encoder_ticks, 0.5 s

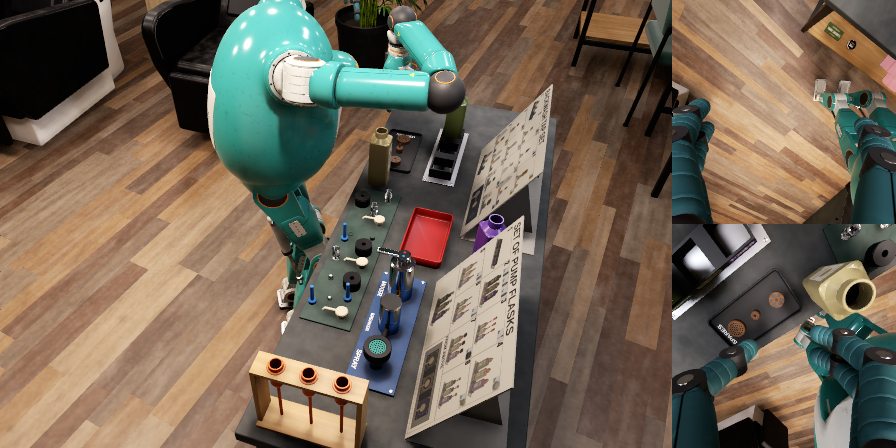R joints 90 48 -61 129 -81 97 69, 295 -77 1021, -1 -1 -100, -86 -52 2, 47, tips 0 -33 146, 12 31 146, -12 32 146. L joints 112 121 -92 126 -69 95 -62, 267 429 1086, -1 -1 -100, 0 -100 1, 126, tips 0 75 145, 12 -74 147, -12 -74 147. Torso joints 484. Base. Camera -101 -1434 1866, 12 72 -69, 99 -16 0
3076,2597,1356,3516,1131,3156,2835,47,0,-33,146,12,31,146,-12,32,146,3327,3420,1003,3487,1260,3126,1345,126,0,75,145,12,-74,147,-12,-74,147,484,0,0,2048

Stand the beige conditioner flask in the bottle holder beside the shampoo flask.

3073,2598,1360,3522,1138,3157,2813,48,0,-33,146,12,32,146,-12,32,146,3327,3420,1004,3487,1260,3126,1346,126,0,75,145,12,-74,147,-12,-74,147,484,0,0,2048
